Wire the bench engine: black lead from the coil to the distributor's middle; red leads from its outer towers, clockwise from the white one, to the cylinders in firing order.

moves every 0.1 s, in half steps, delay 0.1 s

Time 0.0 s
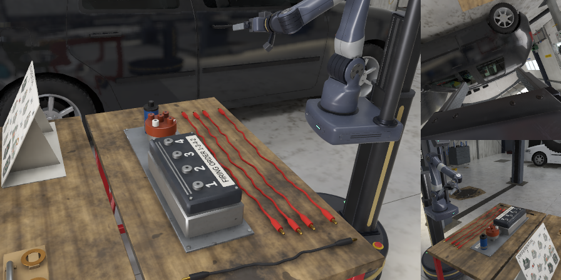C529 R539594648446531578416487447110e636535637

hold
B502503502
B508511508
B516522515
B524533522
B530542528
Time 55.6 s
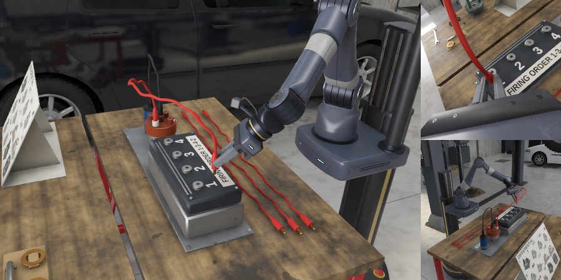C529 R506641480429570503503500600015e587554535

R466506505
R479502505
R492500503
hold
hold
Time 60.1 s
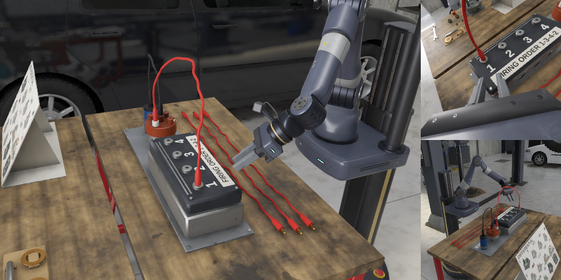C529 R524644489428569504501496600026e597546542

R504504592533488497500
R500504588536486496500
R497504589536486496500
R495504589535486493500
R494502587533486492500
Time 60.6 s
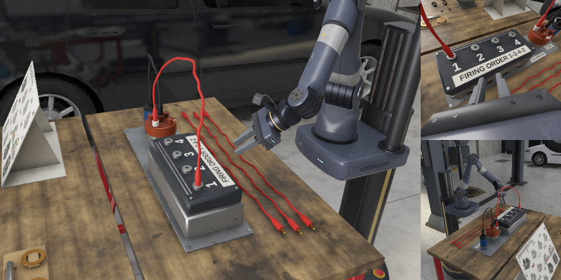C529 R524646513429568516488466593026e598543551

R494504587534486491500
R494504587534486491500
R493504588533486488500
R491504588531486487500
R491504588531486487500
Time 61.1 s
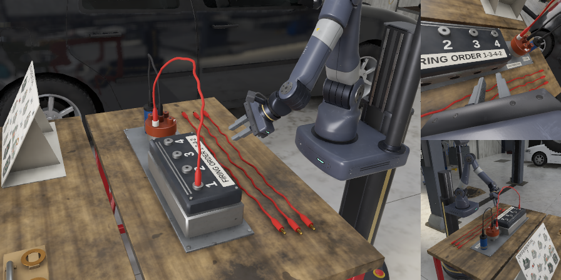C529 R522647539433568529469439573026e598540559

R492504586532486485500
R490502585532486485500
R490504585531486484500
R490504585529486483500
R492504586528486481500
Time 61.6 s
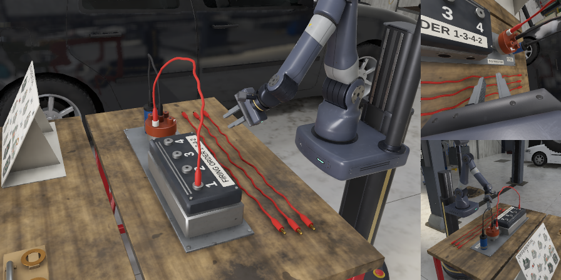C529 R520648559438568539453428551026e596540565

R492506586529486479500
R490506585529484479500
R490508585527484478500
R491508583525486477500
R491510583525486477500
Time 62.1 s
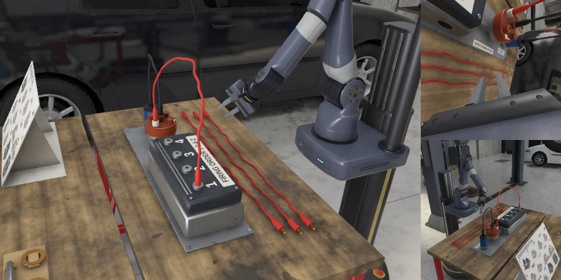C529 R517650582445569548433430524026e592540571

R489510582525484477500
R489512582524484476500
R491514583522484475500
R491516583521484472500
R491516583521484472500
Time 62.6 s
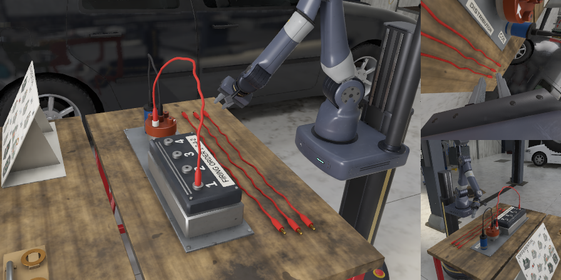C529 R514654605453569555416445498026e584542577

R490520580521484472500
R489522578518484473500
R489526578517484471500
R489530578517484471500
R490538576516484470500
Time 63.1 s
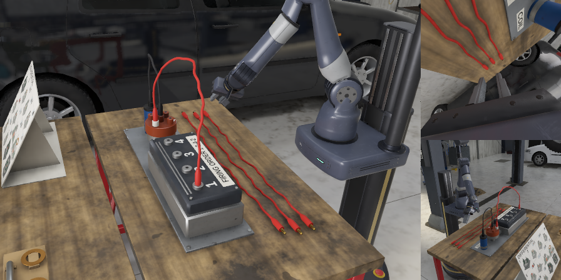C529 R511660626464570561407472477026e574547586

R490542571513484471500
R491544561511486474500
R490546551509488478500
R492544537507492486500
R494538524504496493500
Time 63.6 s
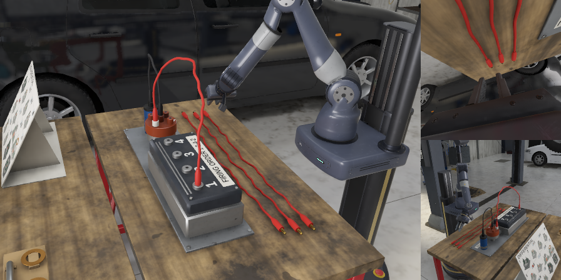C529 R508672643473571565407498463026e561557596

R497522510
hold
R502498501
hold
hold
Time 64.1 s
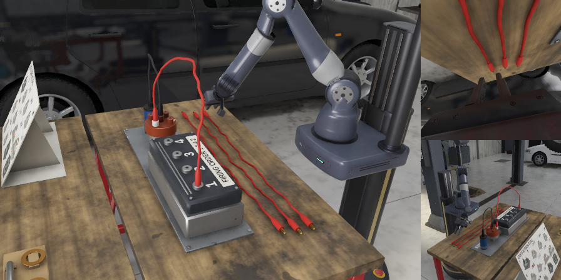C529 R507676646473571565407500462026e559559597

hold
hold
R501500498
R502500496
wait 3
R493518514500498500500
R487536529
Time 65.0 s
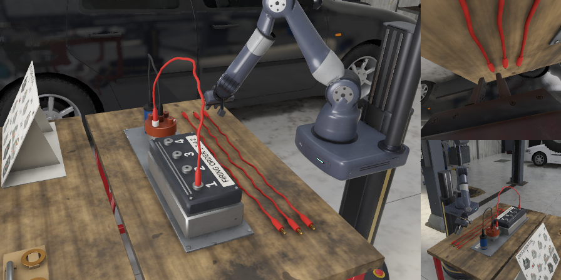C529 R507677646473571565407500462026e558561598

R486544536500498500500
R485538533502496501500
R487530529
R490524524500500500500
R493516519
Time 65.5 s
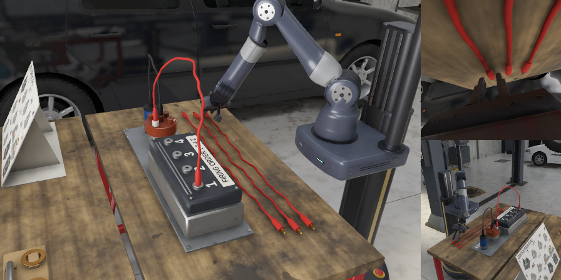C529 R503688655472571565408500460026e552569605

R496512512
R499504506
hold
R500498500
hold
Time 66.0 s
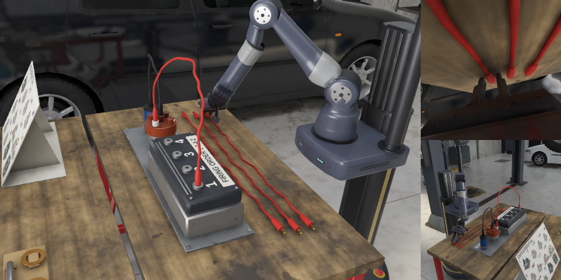C529 R502689657472571565408500460026e551571606

hold
hold
R503500499500500500474
hold
hold
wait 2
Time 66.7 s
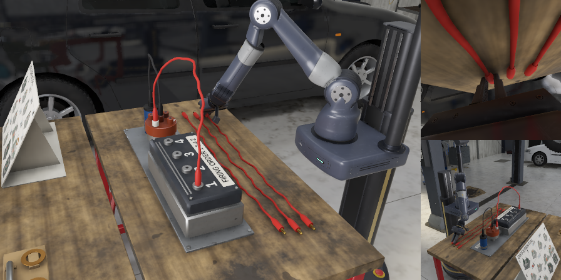C529 R502689657472571565408500460015e551571606

R500498500
R500480500
R501450498497502501500
R502434496488506501500
R499434493477512502500
R494440486469516504500
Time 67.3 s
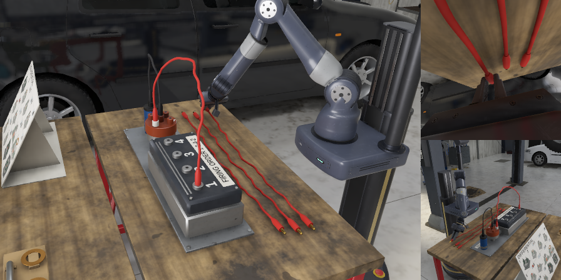C529 R502679656474575561407497463015e559562604

R490444479464516504500
R486448475465516502500
R483452471465516502500
R480454465464516504500
R476456463464516504500
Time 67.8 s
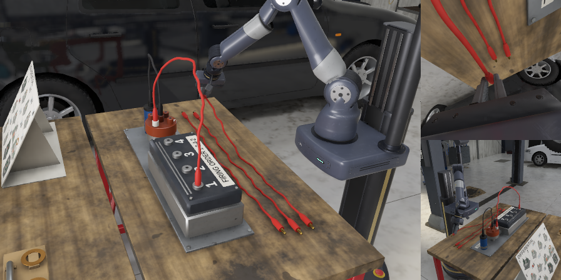C529 R498664649479591536403484483015e568554602

R474460459465516502500
R471464456465516502500
R468464452464516504500
R468468452464516504500
R467470451465518502500
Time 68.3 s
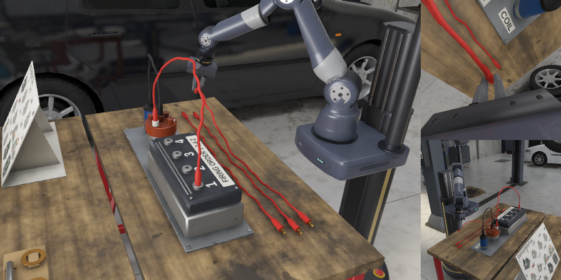C529 R490654637480598508402479503015e568554602

R467472451465518502500
R465474450467516503500
R465474450466516505500
R465476450464516504500
R465476450465516502500
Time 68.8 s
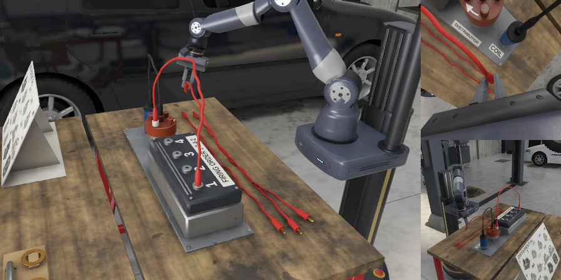C529 R481647625477596484405481523015e565557604

R464478448467516503500
R462478447466516505500
R464480448464516504500
R464482448464518504500
R464486448465518502500
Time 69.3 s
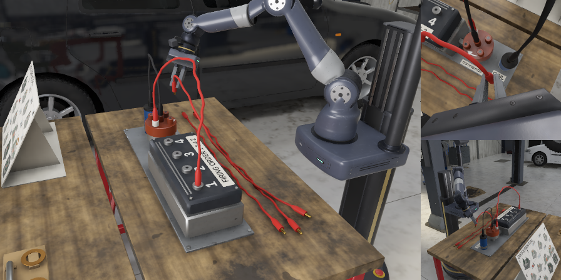C529 R471642611470586458410489542015e560561605

R462488447467516503500
R462496442470514502500
R460502437478510504500
R461506440487506503500
R467510447
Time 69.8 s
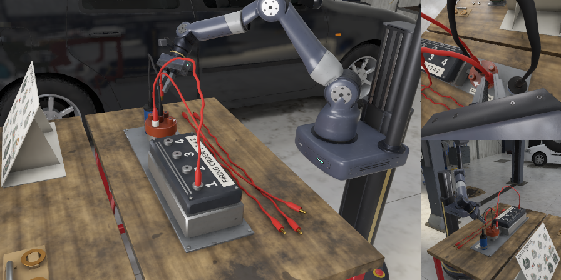C529 R460641595462572442416499555015e554566602

R473510457497502501500
R481506468
R489502481500500500500
hold
hold
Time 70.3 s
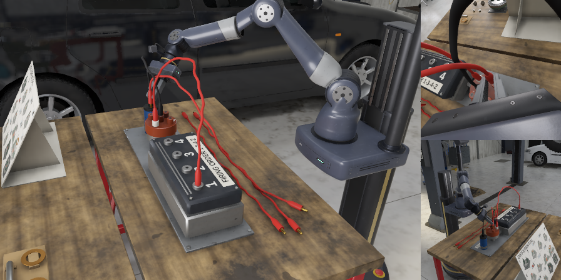C529 R454643586461571441417500555015e551568599

R502498501
hold
hold
hold
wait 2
R504512500497500501500
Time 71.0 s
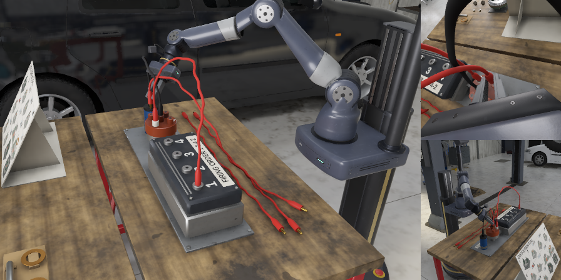C529 R454643586461571441417500555015e551568599

R504524500
R504524500
R503516499
R502512501
R502514501
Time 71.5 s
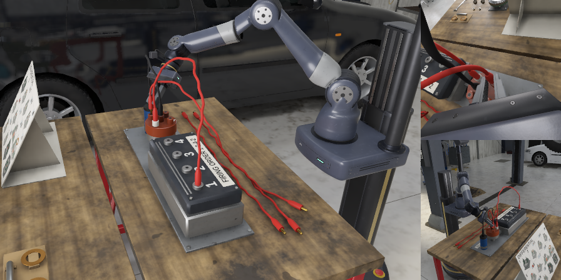C529 R454649586461570440417500555015e550570600

R503518499
R503524499
R501536498504500497500
R501546498505500494500
R501548498508500493500
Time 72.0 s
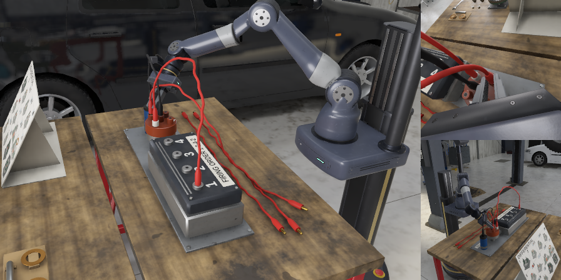C529 R454653586461570441417500555015e548572600

R502550496508500493500
R502548496
R502546496
R501530498505500494500
R503516499503500495500
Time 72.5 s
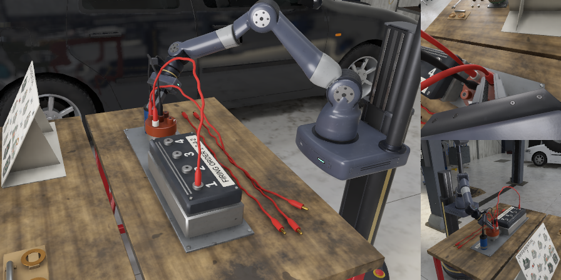C529 R454654586460570441417499555015e548573600

R503504499500500496500
R503496499499500497500
R503494499
hold
hold
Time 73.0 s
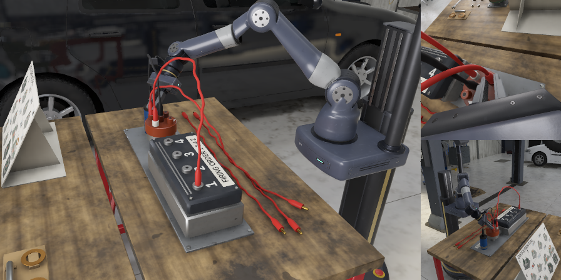C529 R454654586461570441417500555015e548572600

R503494499498500499511
hold
R504498502
hold
R507492508
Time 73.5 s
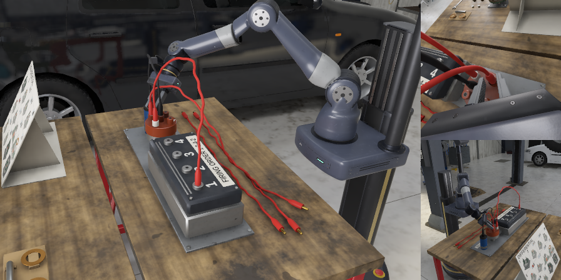C529 R454653586461570440417501555026e548572600

R515476519
R526464536
R539460556
R551468567
R565484567
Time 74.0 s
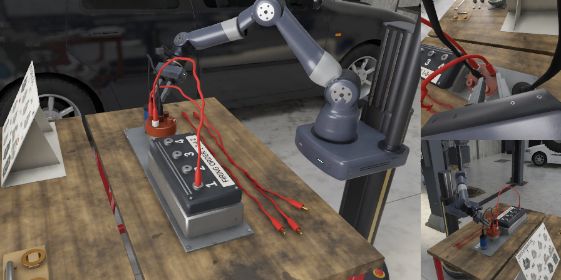C529 R462645598461570440417501555026e555566605

R576498541500504496500
R582510497502510487500
R580514462504514479500
R570516451505518473500
R560514452504522471500
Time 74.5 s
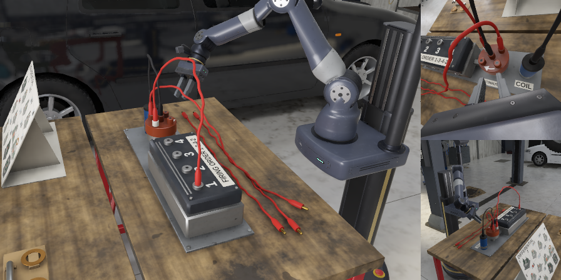C529 R484648595466577447426512566026e566555602

R559514451504522471500
R557514450504522471500
R556514448502522470500
R556512448502522470500
R556512448504522471500
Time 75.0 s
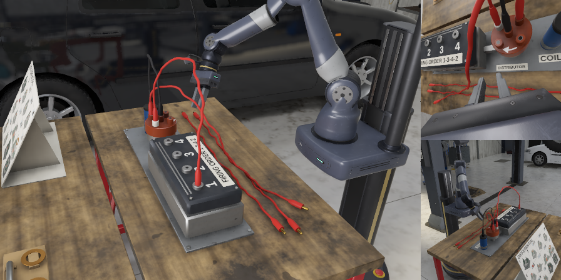C529 R497652583476586454445527579026e574548592

R554512447504522471500
R555512445504522471500
R555512445502522470500
R555512445502522470500
R553512444502522470500
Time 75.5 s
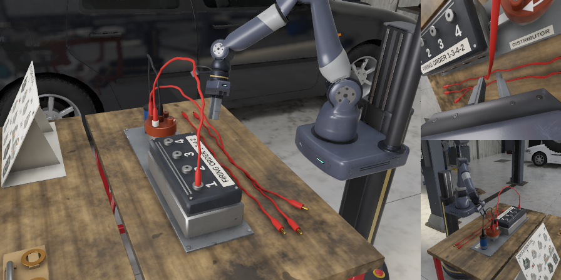C529 R512655569492591460471536589026e578545585

R554512442504522471500
R553510444504522471500
R553510444502522470500
R553512444502522470500
R553512444502522470500
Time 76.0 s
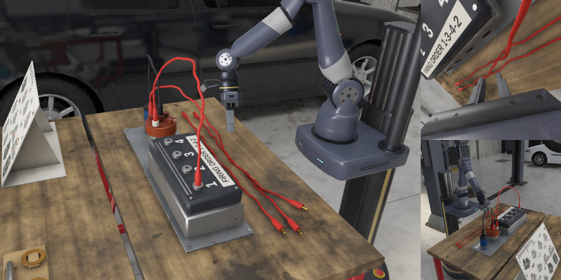C529 R526659553510592463500537593026e579544578

R553512444504522471500
R553512444504522471500
R552512443502522470500
R552512443501524471500
R552514443503524472500
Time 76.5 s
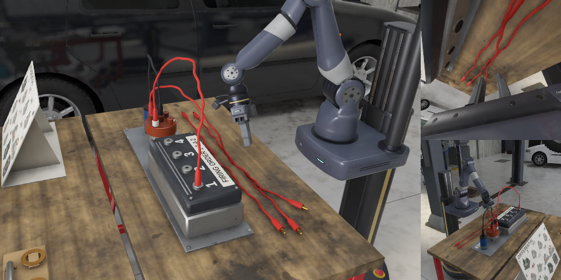C529 R540662537527588462530530591026e577546571

R553514444502522470500
R552514443502522470500
R551516445502522470500
R551518445503522472500
R551520445503522472500
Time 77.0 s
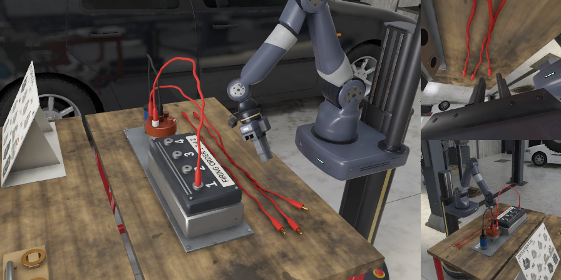C529 R554667522542580458554515583026e573550563

R549522449503522472500
R545526451502520474500
R537528458501516480500
R527530469500510487500
R517522484
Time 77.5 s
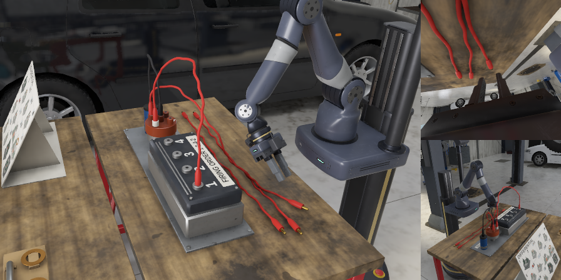C529 R565675509551571452569500573026e567556554

R507510495
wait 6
R501500503
hold
hold
R501498503
hold
R502502501
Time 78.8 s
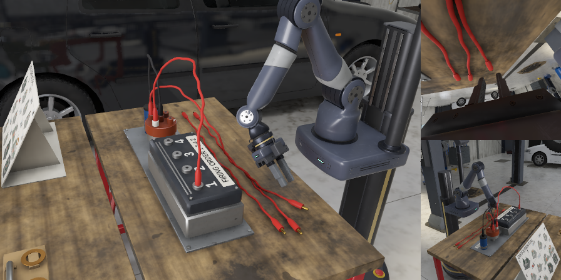C529 R566676509551571452569500573026e566557553

R508520493499500497500
R515538483497500496500
R522544480496498495500
R524540479
R523532481
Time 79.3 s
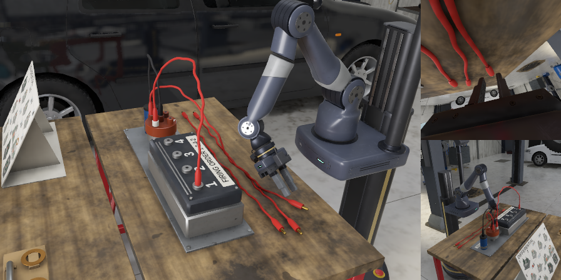C529 R571685504554568451568500573026e561564546

R521524481
R515516488
R511510492
R505504498
hold
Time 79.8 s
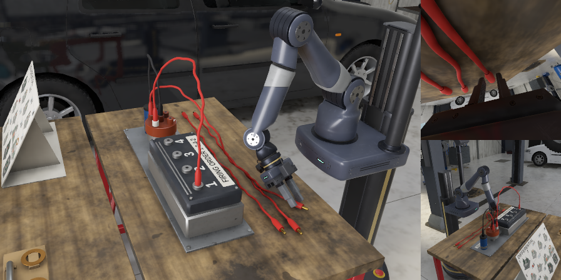C529 R574689501554568451568500573026e560567542

hold
hold
hold
R502500501500500500474
hold
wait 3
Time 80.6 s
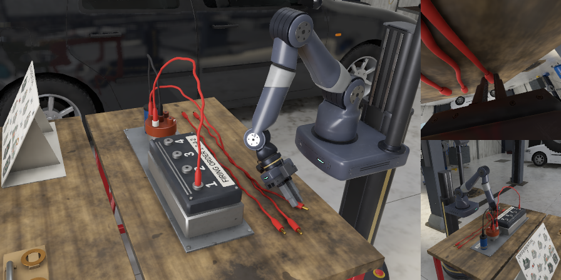C529 R574689501554568451568500573015e560568542

hold
R499482502
R499452502501498503500
R495432504503496511500
R490430506509492522500
R482438509511490531500
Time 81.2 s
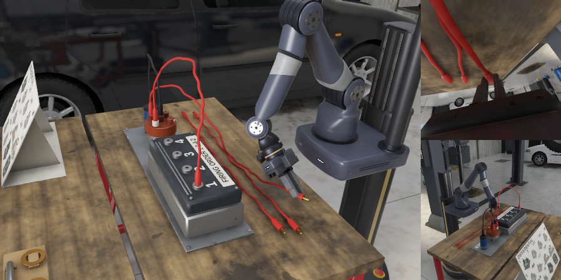C529 R572675502547576456565504576015e571556547

R475442510513488531500
R467446512513488531500
R460448513513488531500
R454452515514488534500
R450456515514488534500
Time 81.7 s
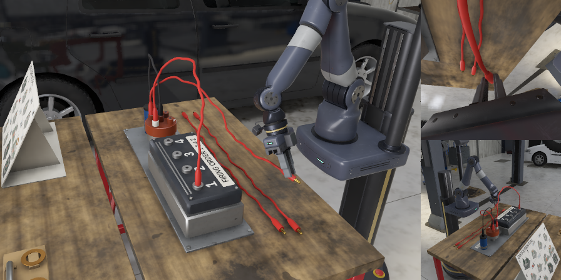C529 R563663505528591469555512583015e588544556

R447460516513488531500
R442464517513488531500
R441468519514488534500
R439468518514488534500
R437470517512488533500
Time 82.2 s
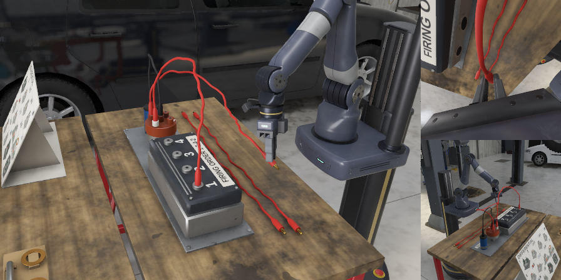C529 R547653509501598483541515590015e595541560

R435474518513488531500
R434476520515488532500
R435476518514490534500
R433474517514490534500
R433476517512488533500
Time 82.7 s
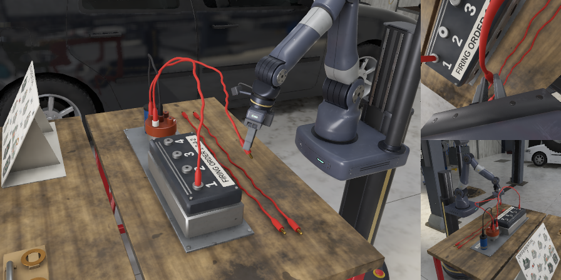C529 R529647513473596494526514595015e597540561

R433478517512488533500
R434480515514488534500
R432480515515488532500
R431482512515488532500
R430486514512488533500
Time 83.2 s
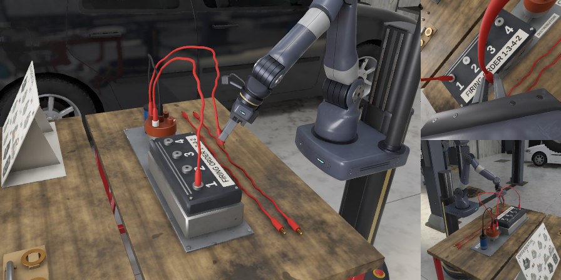C529 R511641517446584501512507599015e594541560

R429490511512488533500
R427496510512490529500
R425504506508494520500
R429508506503496511500
R439508505502498505500
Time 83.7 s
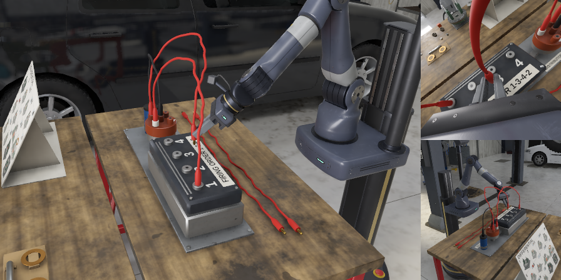C529 R491641519429570502504501600015e585545555

R451508504
R462506503
R478502504
R492500503
hold
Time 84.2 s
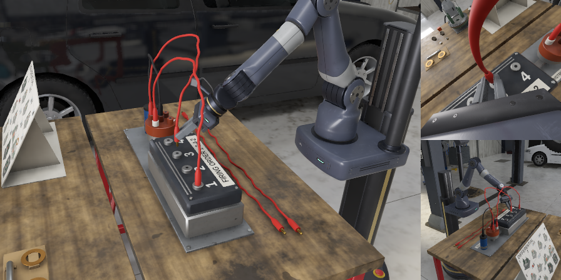C529 R482643519428570502503500600015e579549554

R502498501
hold
hold
hold
hold
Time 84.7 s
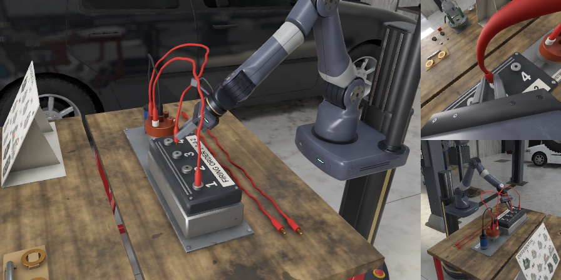C529 R482643519428570502503500600015e579549554

hold
hold
hold
hold
hold
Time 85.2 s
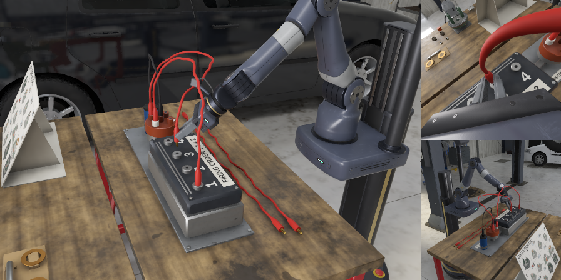C529 R482643519428570502503500600015e579549554

R502512501501500503500
R503524499500500504500
R503526499
R502518501
R501514503
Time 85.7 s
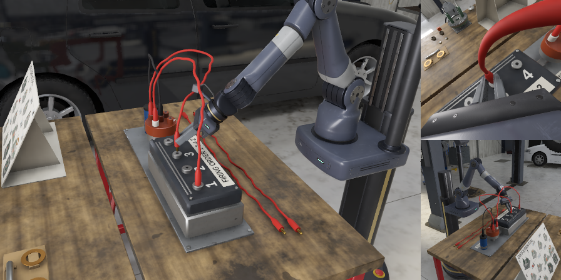C529 R482648519427568502503500600015e577551552

R501514503
R501518503
R501524503501500498500
R501536503500500496500
R499546502500500491500
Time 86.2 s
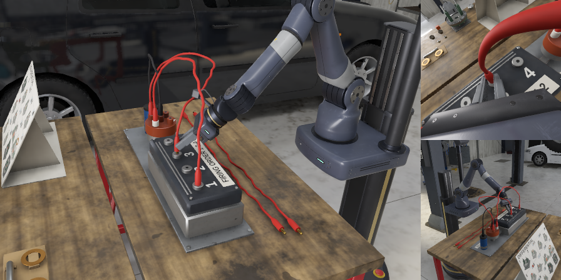C529 R482652519427568502503500600015e574552550

R499548502501500489500
R499550502499500488500
R499548502
R499544502
R501530503502500492500
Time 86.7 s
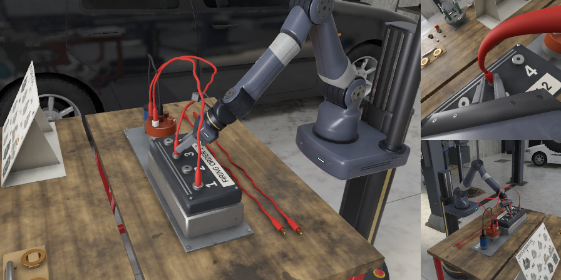C529 R482654519427568502504501600015e573553550

R503514504502498496500
R503504504501498498500
R503496504501500498500
R503494504
hold
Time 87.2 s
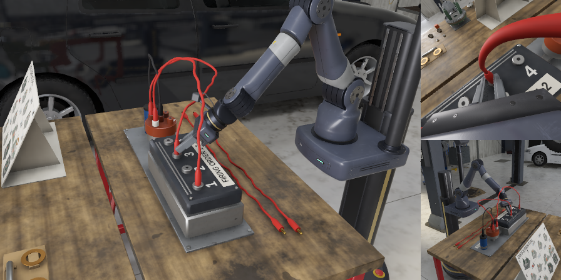C529 R482654519427568502503500600015e574553550

hold
hold
hold
hold
R504494502500500500511
hold
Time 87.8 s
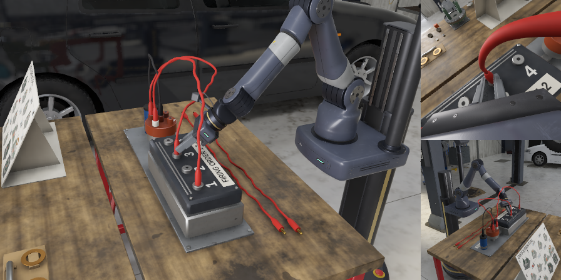C529 R482653519427568502503501600021e574553550

hold
hold
R508492502
R526476502
R549464501
